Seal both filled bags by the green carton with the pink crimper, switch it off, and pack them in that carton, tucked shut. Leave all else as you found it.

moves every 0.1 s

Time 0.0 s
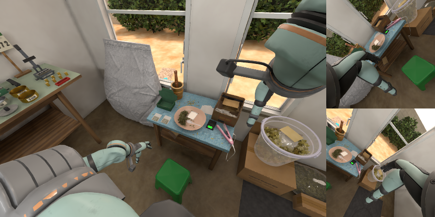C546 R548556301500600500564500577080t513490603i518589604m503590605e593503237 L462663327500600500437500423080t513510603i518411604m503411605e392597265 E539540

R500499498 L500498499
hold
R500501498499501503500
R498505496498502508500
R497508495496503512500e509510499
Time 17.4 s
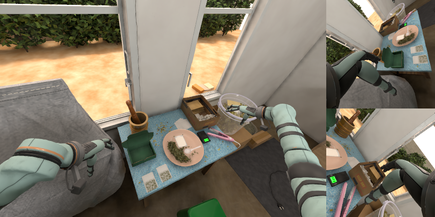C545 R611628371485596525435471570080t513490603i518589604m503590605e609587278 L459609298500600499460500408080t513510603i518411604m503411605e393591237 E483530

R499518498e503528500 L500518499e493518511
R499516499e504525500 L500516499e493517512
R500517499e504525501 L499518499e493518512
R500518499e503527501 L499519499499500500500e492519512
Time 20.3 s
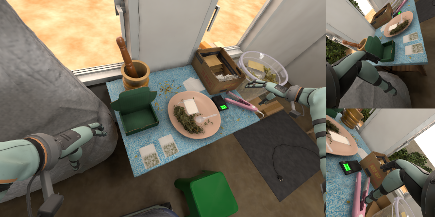C558 R621605340485595527437470571080t513490603i520589604m505590605e626576243 L467591272501600496457497410080t513510603i518411604m503411605e395582231 E483530

R504518509500501499500t500506501i500491501m500493500
R505522511500502499500t500511501i500486501m500488500
R505521510500502500500t500515501i500488500m500488500
R504520510500502500500t500512500i500496500m500488500
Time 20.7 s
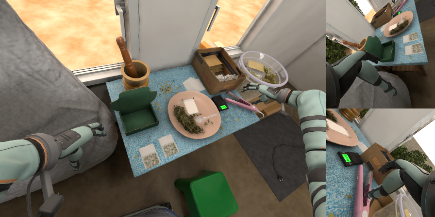C559 R624615345485595527439470573061t513503605i520575605m505577605e621579249 L467591272501600496457497410080t513510603i518411604m503411605e395582231 E483530

R504520509500502499500t500505500i500499500m500498500
R502517505i500498500m500499500
R501512502t500503500i500500499m500499500
R500509500500499500500t500511499i500497500m500494499
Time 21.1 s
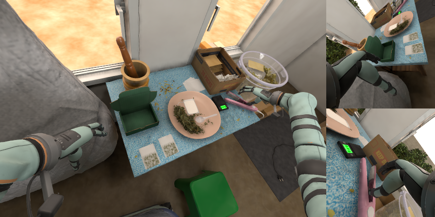C559 R625622348486595527439470574055t513506605i520573605m505575605e618581254 L467591272501600496457497410080t513510603i518411604m503411605e395582231 E483530

R499508499500498500500t500501500i500498500m500498500
R500506500500497499500t500501500i500497500m500498500
R501505500500496499500t500496500i500499500
R500505500500497500500t500497500
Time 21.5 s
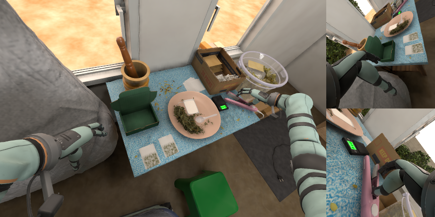C558 R625626348485595526436471571048t513510604i520571605m505571605e616580258 L467591272501600496457497410080t513510603i518411604m503411605e395582231 E483530

R500506499500498500500t499496500
R500506499t499496500
hold
Rt498495500
hold
Rt498498500i501497500m500498500
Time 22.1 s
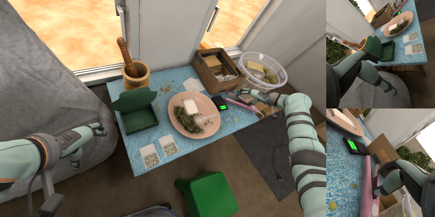C558 R625626349484595526435470570049t514509605i520572605m505571605e615580261 L468592272501600496457497410080t513510603i518411604m503411605e396582232 E483530

R499505499501501501500t499504500i500498500
R498506499502502502500t499510499i500495500m500496499
R498505500502502503500t500518498i500491500m500493499
R497505500502502503500t501521496i499489499m500492498
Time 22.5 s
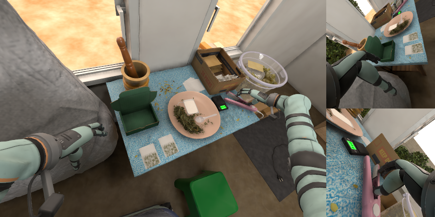C558 R625627349482594528437467570044t514512604i520571605m505567604e614580261 L467592272501600496457497410080t513510603i518411604m503411605e395582232 E483530

R497505500503502502500t500520496i499488499m500493499
R498504500503503502500t500518496i499487499m500494499
R498504500t499511498i500489499m500497500
Rt498503500i500492500m500499501
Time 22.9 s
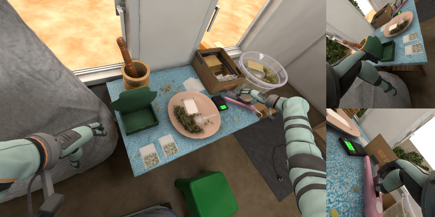C558 R624627349480593532440463571029t515523603i520568605m505561604e614582259 L467591272501600496457497410080t513510603i518411604m503411605e395582232 E483530

Rt498500500i500494500m500501501
Rt498499500
Rt498498500i500495500m500502501
Rt498498500i500496500
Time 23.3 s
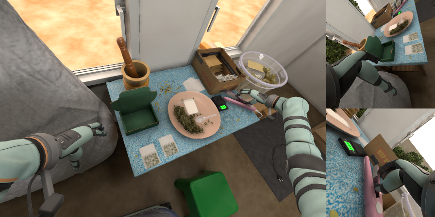C558 R624627350480593532440463571030t515522604i520567605m505562604e614582259 L467592272501600496457497410080t513510603i518411604m503411605e395582232 E483530

Rt498498500m500502500
Rt498497501i500497500
hold
hold
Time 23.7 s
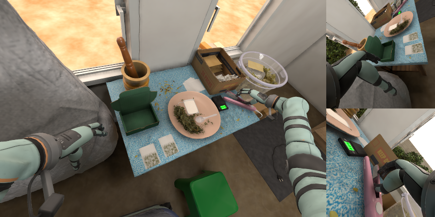C558 R624627350480593532440462571032t514520604i520567605m505564605e614582259 L468592272501600496457497410080t513510603i518411604m503411605e396582232 E483530

R501500498498499498500t498497500
R501495497496500496500t498496500i500498500m500501500
R501485497496505497500t498492500i500500501m500504500
R501475496498510499500i500499500m500502500
